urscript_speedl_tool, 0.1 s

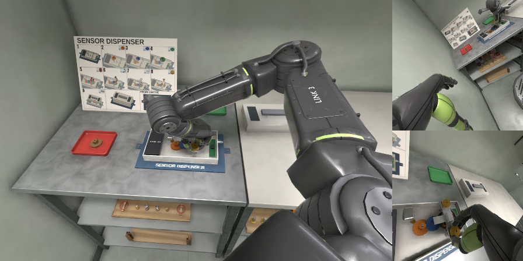R -5 467 398, -2 100 1, 76 1 65, 19, tips 14 30 124, 24 64 125, 6 64 125, -10 43 56, -22 42 51. L -480 266 -124, 0 100 0, 7 0 -100, 96, tips 15 12 123, 21 -106 124, 4 -106 125, -13 -107 122, -28 -104 102. Base. Head -36 45. Camera 1341, 0 71 71, 100 0 0

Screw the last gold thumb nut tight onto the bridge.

speedl(in_tool([0.000, 0.000, 0.000, -0.03, -0.02, 0.21]), a=5) # right
rq_move(245) # right
set_thumb([0.000, 0.000, 0.000]) # right
set_index([0.000, 0.000, 0.000]) # right
set_middle([0.000, 0.000, 0.000]) # right
set_ring([0.000, 0.000, 0.000]) # right
set_little([0.000, 0.000, 0.000]) # right
speedl(in_tool([0.000, 0.000, 0.000, 0.00, 0.00, 0.00]), a=5) # left
rq_move(0) # left
set_thumb([0.000, 0.000, 0.000]) # left
set_index([0.000, 0.000, 0.000]) # left
set_middle([0.000, 0.000, 0.000]) # left
set_ring([0.000, 0.000, 0.000]) # left
set_little([0.000, 0.000, 0.000]) # left
set_base([0.000, 0.000, 0.00])
set_head([0.00, 0.00])
